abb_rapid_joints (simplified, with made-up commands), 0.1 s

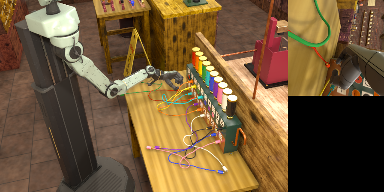R joints -83 23 65 -51 -41 -8, 310 673 45, 83 9 -56, -11 99 0, 13, tips 22 33 129, 23 79 131, 8 52 89, -14 49 80. Torso joints 663. Base. Camera 1251 -811 1331, -52 60 -61, 78 62 -6
MoveAbsJ [-83.1,23.5,64.5,-50.6,-41.5,-8.4], v10, fine, tool0;
g_MoveTo 13.1;
Set_thumb [22.5,33.4,128.8];
Set_index [23.5,78.8,130.8];
Set_middle [8.1,52.3,89.2];
Set_ring [-13.5,48.5,79.6];
Set_torso [662.5];
Set_base [0.0,0.0,0.0];

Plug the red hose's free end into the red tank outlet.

MoveAbsJ [-82.3,22.2,66.3,-47.2,-38.9,-12.9], v150, fine, tool0;
g_MoveTo 13.3;
Set_thumb [22.5,33.1,128.9];
Set_index [23.4,78.9,130.9];
Set_middle [8.1,52.3,89.4];
Set_ring [-13.6,48.7,79.5];
